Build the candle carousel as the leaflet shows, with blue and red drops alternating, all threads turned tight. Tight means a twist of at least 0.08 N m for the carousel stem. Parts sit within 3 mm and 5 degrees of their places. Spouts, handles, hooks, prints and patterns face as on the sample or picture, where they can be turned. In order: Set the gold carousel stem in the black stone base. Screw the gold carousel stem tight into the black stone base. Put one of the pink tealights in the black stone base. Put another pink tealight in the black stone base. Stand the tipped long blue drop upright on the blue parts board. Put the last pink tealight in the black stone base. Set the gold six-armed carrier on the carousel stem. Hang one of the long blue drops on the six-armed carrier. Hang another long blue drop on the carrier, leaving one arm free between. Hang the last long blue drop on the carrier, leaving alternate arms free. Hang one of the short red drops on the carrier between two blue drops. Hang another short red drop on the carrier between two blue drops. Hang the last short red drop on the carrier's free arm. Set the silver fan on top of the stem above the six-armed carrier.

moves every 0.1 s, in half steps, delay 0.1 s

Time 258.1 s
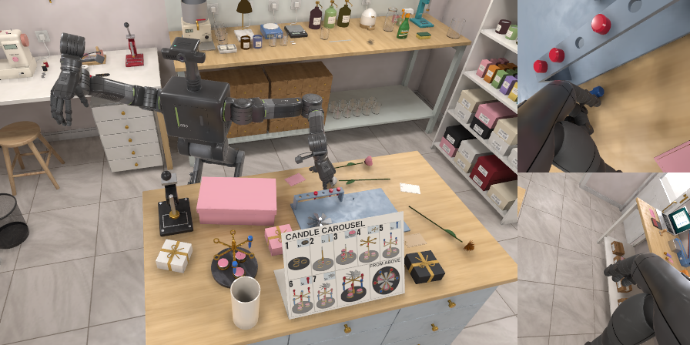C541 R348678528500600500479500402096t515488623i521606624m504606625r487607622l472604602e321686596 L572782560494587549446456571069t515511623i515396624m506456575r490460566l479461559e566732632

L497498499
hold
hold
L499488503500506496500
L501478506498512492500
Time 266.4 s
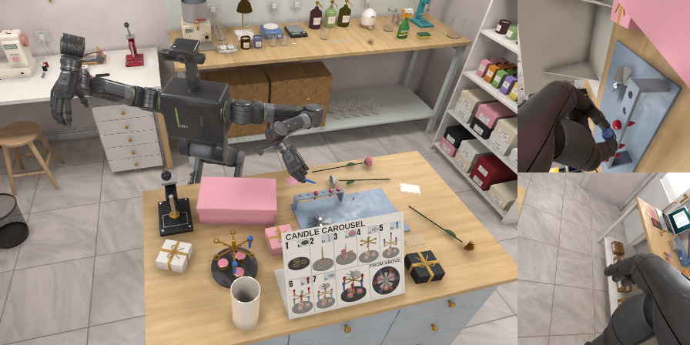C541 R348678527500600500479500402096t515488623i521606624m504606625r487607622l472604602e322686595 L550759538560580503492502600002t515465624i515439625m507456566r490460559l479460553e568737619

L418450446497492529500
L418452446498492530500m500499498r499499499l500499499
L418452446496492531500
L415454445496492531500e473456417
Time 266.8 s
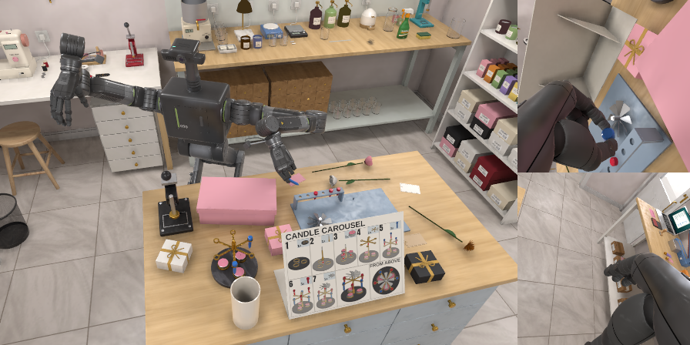C541 R348678527500600500479500402096t515488623i521606624m504606625r487607622l472604602e322686595 L532749527541591505486501599002t515465624i515439625m507456563r490459557l479459552e567729596

L417456444496492531500r500498499e469454424
L418458443493492531500
L419460441492492531500
L422462437491492530500
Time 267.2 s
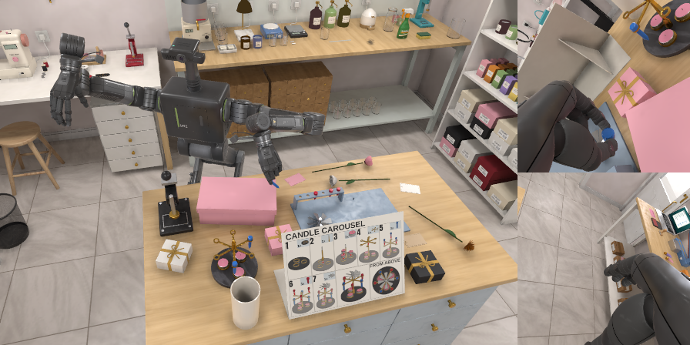C541 R348678527500600500479500402096t515488623i521606624m504606625r487607622l472604602e321686596 L514741515520598504480500598003t515465624i515439625m507455563r490457556l478458551e560720579

L424464436489492531500
L425466433489492531500
L425468433490492532500
L425472431490492532500e461482455
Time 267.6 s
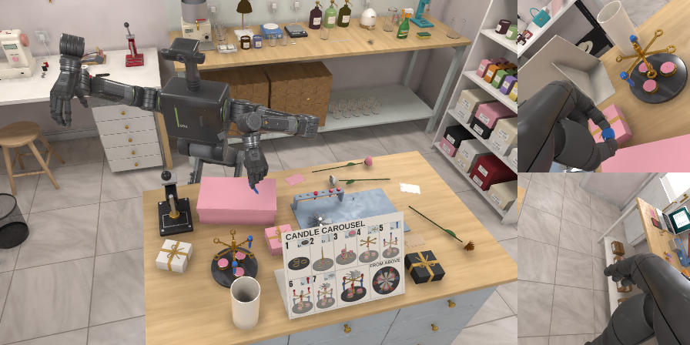C541 R348678527500600500479500402096t515488623i521606624m504606625r487607622l472604602e321686596 L497733500497600498473501596003t515465624i515439625m507455563r490457556l478458551e552715567

L429478429487492532500e463488460
L430484426487492532500e461492460
L432492423488490533500
L440506416487490532500
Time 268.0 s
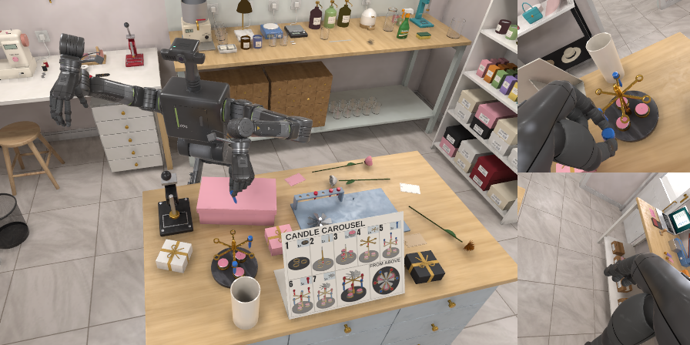C541 R348678527500600500479500402096t515488623i521606624m504606625r487607622l472604602e321686596 L481729485475596490468501595003t515465624i515439625m507455563r490457556l478458551e544712558

L453524414488492529500
L473544419491494523500
L493558431493496517500
L509554452494496510500
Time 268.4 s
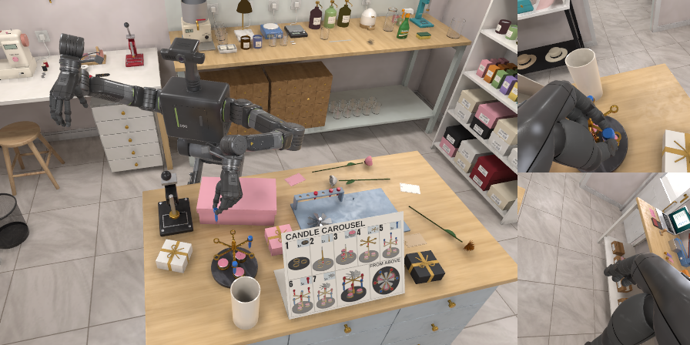C541 R348678527500600500479500402096t515488623i521606624m504606625r487607622l472604602e321686596 L470733467457588482462500592003t515465624i515439625m507455563r490457556l478458551e536716550

L515542472e502514499
L511520490498500501500e503506501
L504506500e504504503
Le499504498
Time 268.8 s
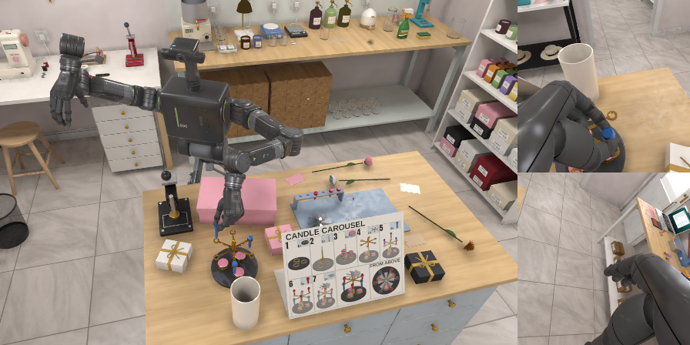C541 R348678527500600500479500402096t515488623i521606624m504606625r487607622l472604602e321686596 L471742459453586480461500592003t515465624i515439625m507455563r490457556l478458551e536720549

hold
hold
hold
hold
L501496506
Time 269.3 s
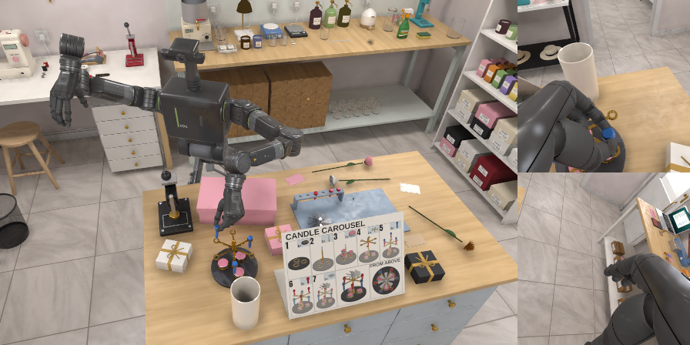C541 R348678527500600500479500402096t515488623i521606624m504606625r487607622l472604602e321686596 L471743459453586480461500592003t515465624i515439625m507455563r490457556l478458551e536720549

hold
hold
hold
L497496499501500497500
L495496496502500495500
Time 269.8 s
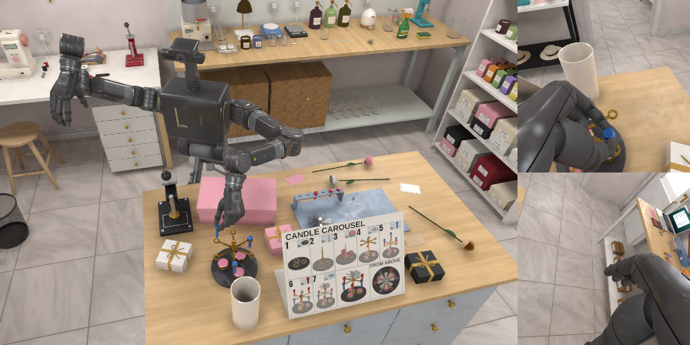C541 R348678527500600500479500402096t515488623i521606624m504606625r487607622l472604602e321686596 L471743459453586480461500592003t515465624i515439625m507455563r490457556l478458551e536720549

L493498495502500495500
L494500497502500495500
L497506499
L498514501
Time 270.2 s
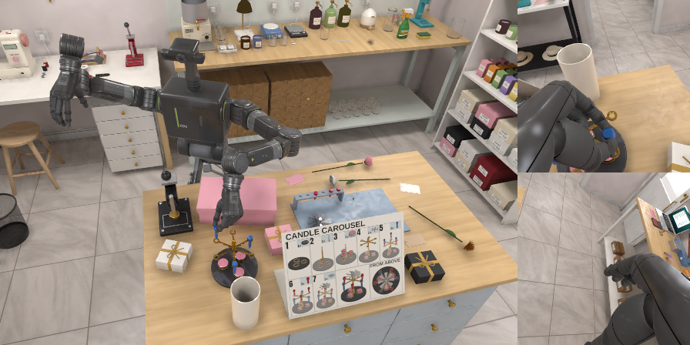C541 R348678527500600500479500402096t515488623i521606624m504606625r487607622l472604602e321686596 L470743458456588481461500592003t515465624i515439625m507455563r490457556l478458551e534720548

L499522503
L499522503
L499526503
L499530503
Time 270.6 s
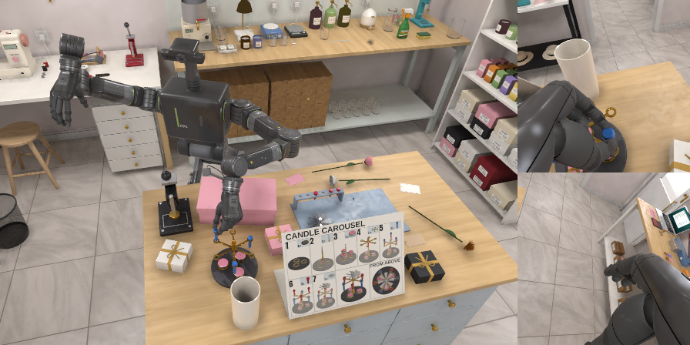C541 R348678527500600500479500402096t515488623i521606624m504606625r487607622l472604602e321686596 L470747458456588481461500592003t515465624i515439625m507455563r490457556l478458551e534721548

L499532503
L499532503
L503526505
L504516507e507502505
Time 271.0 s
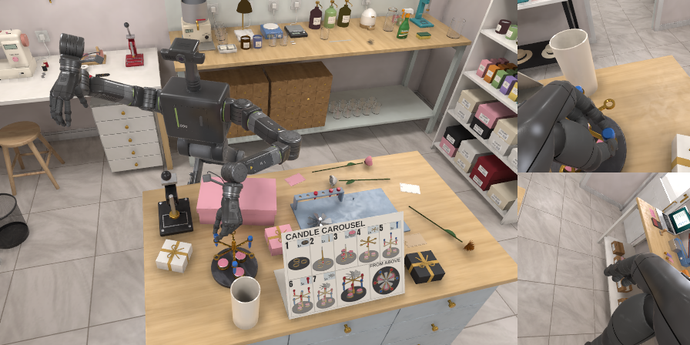C541 R348678527500600500479500402096t515488623i521606624m504606625r487607622l472604602e321686596 L470754458457588481461500592003t515465624i515439625m507455563r490457556l478458551e535724548

L503512510e507498505
L503510510
L501504506
hold
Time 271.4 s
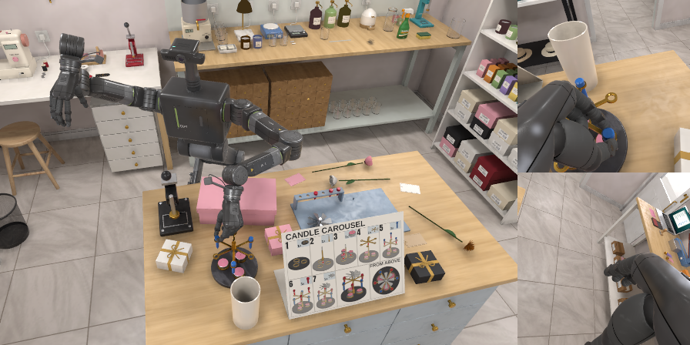C541 R348678527500600500479500402096t515488623i521606624m504606625r487607622l472604602e321686596 L471758459456588481461500592003t515465624i515439625m507455563r490457556l478458551e536725549

hold
L499498503500498500500t502487496i502512496
Lt501494499i501505499
L499498503500498500500t500501500i500499500
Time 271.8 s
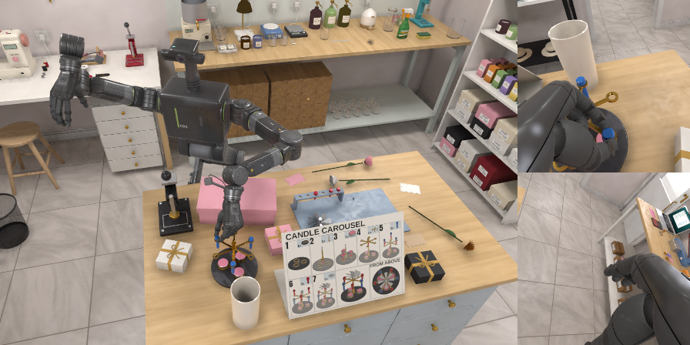C541 R348678527500600500479500402096t515488623i521606624m504606625r487607622l472604602e321686596 L471758460456588481460500592003t515465624i515439625m507455563r490457556l478458551e536725549

hold
Lt500502500i500499500
Lt500502500i500498500
Lt500504500i500496500
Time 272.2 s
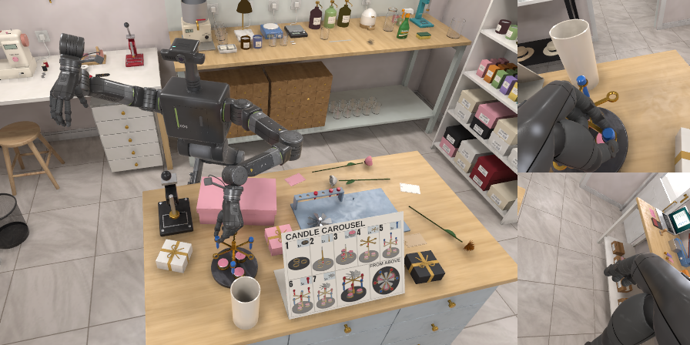C541 R348678527500600500479500402096t515488623i521606624m504606625r487607622l472604602e321686596 L471758460457588481460500591006t515467624i515437625m507455563r490457556l478458551e536725549

L501494502t500511500i500490500m500499503r500502503l500501501
L501486502t500513500i500489500m500501506r500503504l501503503
L499478503m499500506r500501505l501502505
L499472503m499500506r500501503l500501503
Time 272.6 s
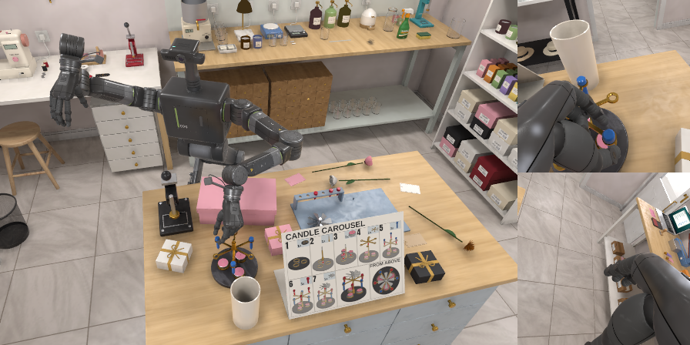C541 R348678527500600500479500402096t515488623i521606624m504606625r487607622l472604602e321686596 L471757460457588481460500591019t515477625i515428625m507455566r490459558l478460553e536725549

L502470504m500500506r500500502l500500502
L509462509499500498500t500501500r500500502l500500502
L521456518501502497500m500501503r500500502
L546458537503504494500r500500502
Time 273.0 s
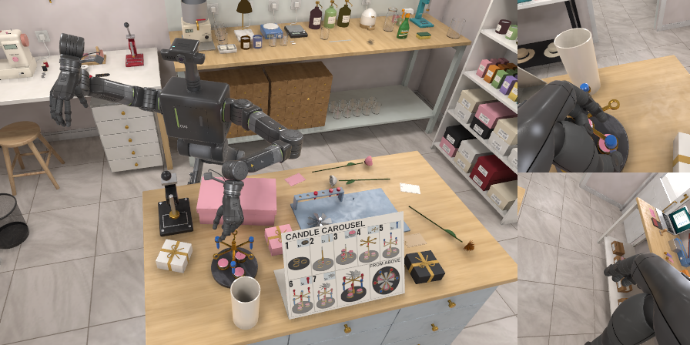C541 R348678527500600500479500402096t515488623i521606624m504606625r487607622l472604602e321686596 L472751460457588481460500591026t515482624i515425625m507456573r490459562l478461556e536723549

L569468554504504491500r500500502l501500502
L583482565505504488500r500500502
L587492567504504487500r500500502e561498565
L586500566504506487500l500500501
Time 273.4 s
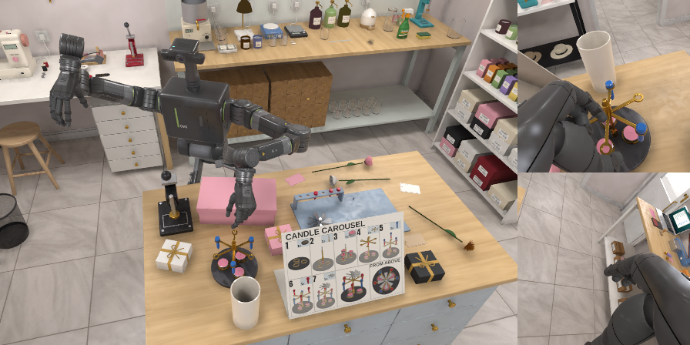C541 R348678527500600500479500402096t515488623i521606624m504606625r487607622l472604602e321686596 L485745470462591484462500592026t515482624i515425625m506457574r490459565l479461559e546721558

L584504566505506488500
L584508566507504487500
L584510566507504487500
L586512566505506488500
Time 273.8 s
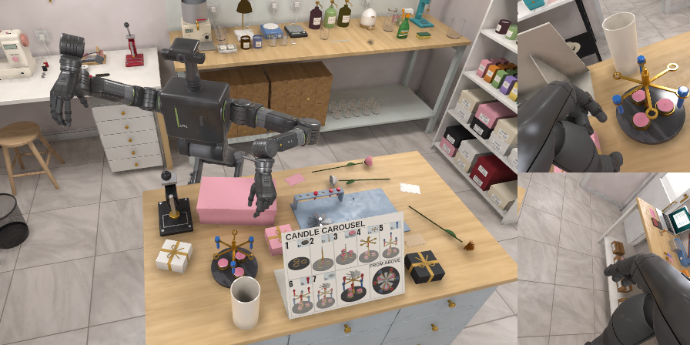C541 R348678527500600500479500402096t515488623i521606624m504606625r487607622l472604602e321686596 L503746483470595488465501594026t515482624i515425625m506457574r490459566l479461560e557723572

L584514566505506488500
L584516566504504487500
L584516566504504487500
L584518566504506487500
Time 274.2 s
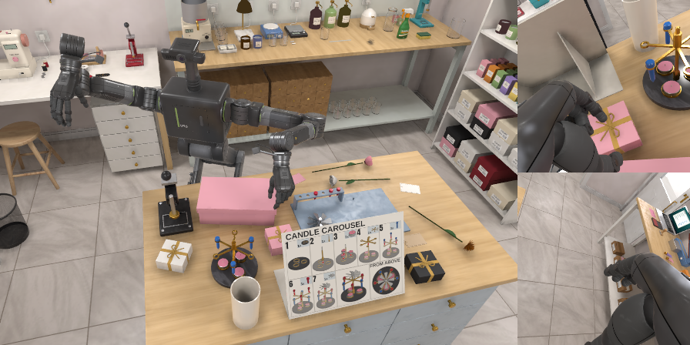C541 R348678527500600500479500402096t515488623i521606624m504606625r487607622l472604602e321686596 L522750497478597492469501595026t515482624i515425625m506457574r490459566l479461560e564727589

L583518565505506488500
L583518565505504488500
L582520566504504487500e507522578
L581522564504506487500e504526577
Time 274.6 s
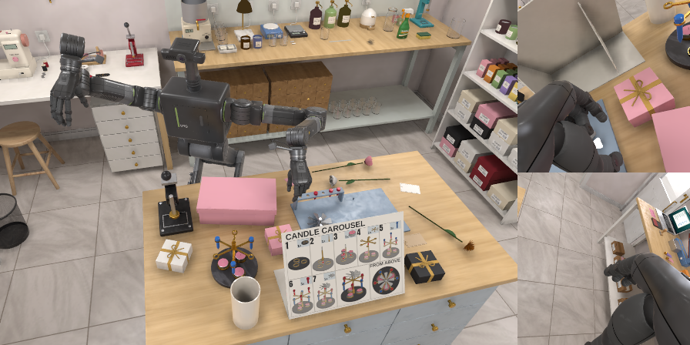C541 R348678527500600500479500402096t515488623i521606624m504606625r487607622l472604602e321686596 L540754511486599496472501596026t515482624i515425625m506457574r490459566l479461560e568730606

L583524563504506487500e498524573
L579526560505504488500
L570532556505504488500
L551532541
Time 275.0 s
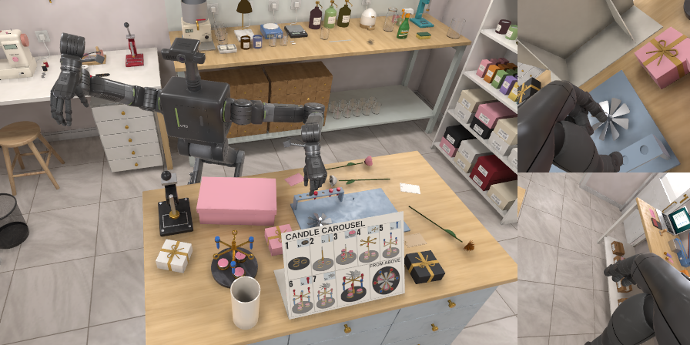C541 R348678527500600500479500402096t515488623i521606624m504606625r487607622l472604602e321686596 L558760524496600499476500597026t515482624i515425625m506457574r490459566l479461560e568735622

L531528524502502495500
L514514509
L504504503
hold
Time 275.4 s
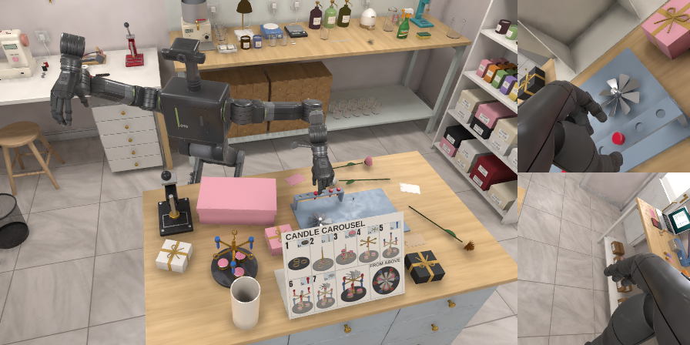C541 R348678528500600500479500402096t515488623i521606624m504606625r487607622l472604602e321686596 L566765530500600500477500597026t515482624i515425625m506457574r490459566l479461560e567736629

hold
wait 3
L495498496
hold
hold
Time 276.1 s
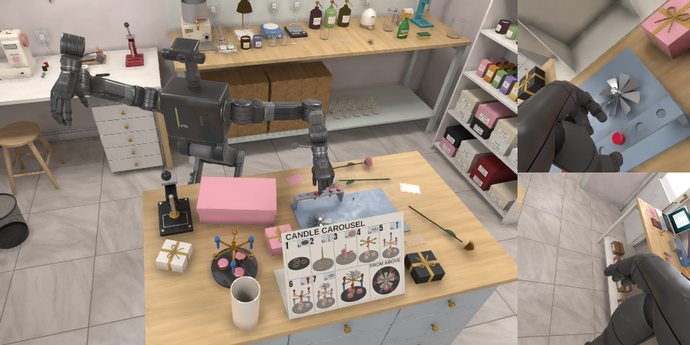C541 R348678528500600500479500402096t515488623i521606624m504606625r487607622l472604602e321686596 L566765530500600500477500597026t515482624i515425625m506457574r490459566l479461560e567736629

hold
L497510499t500497500i500502500
L496522500t500495500i500504500
L496526500t500495500
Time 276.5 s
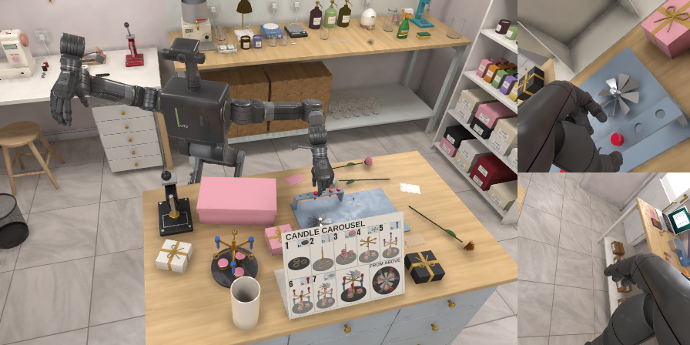C541 R348678527500600500479500402096t515488623i521606624m504606625r487607622l472604602e321686596 L566767530500600500477500597024t515481624i516425625m506457574r490459566l479461560e567736629

L497520499t500495500i500504500
L497510499t500496500i500504500
Lt500496500i500504500
Lt500496500i500504500
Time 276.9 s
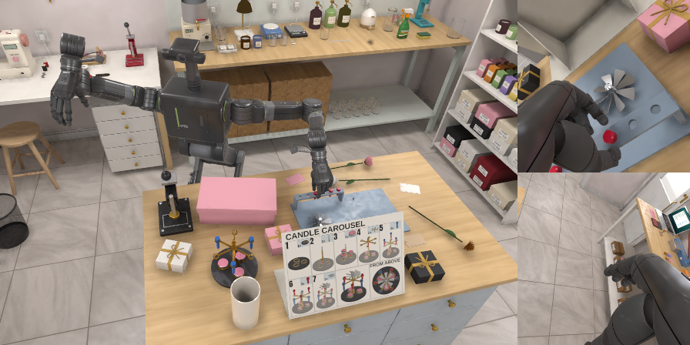C541 R348678527500600500479500402096t515488623i521606624m504606625r487607622l472604602e321686596 L566771530500600500477500597016t515475625i516430625m506457574r490459566l479461560e567736630

Lt499496500i499504500
Lt499495500i499504500
Lt500495500i500504500
Lt500495500i500505500
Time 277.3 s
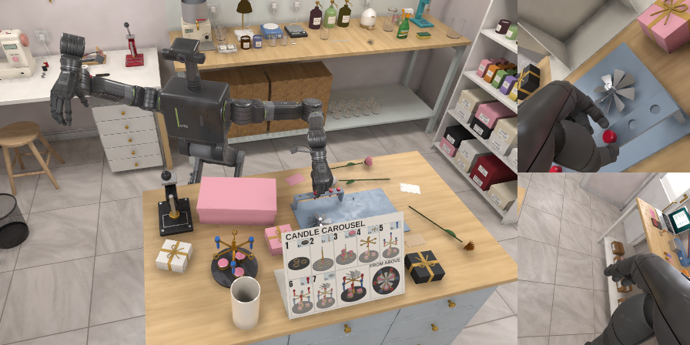C541 R348678527500600500479500402096t515488623i521606624m504606625r487607622l472604602e321686596 L566771530500600500477500597009t515470625i515435625m506457574r490459566l479461560e567736630

Lt500495500i500505500
Lt500495500i500505500
Lt500498499i500502499
Lt501493498i501507498m500500499r500500499l500500499
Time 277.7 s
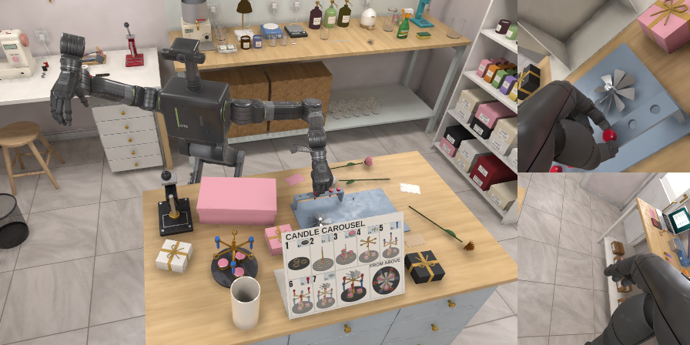C541 R348678528500600500479500402096t515488623i521606624m504606625r487607622l472604602e321686596 L566771530500600500477500597005t515467625i515438626m506457574r490459566l479461560e567736630

Lt501487496i502512496m500500497r500500497l501500497
L497498499t502484495i503514495
L497494499m500500497r500500497e501508497
L497480499i502514495m500500497r500500497l501500497
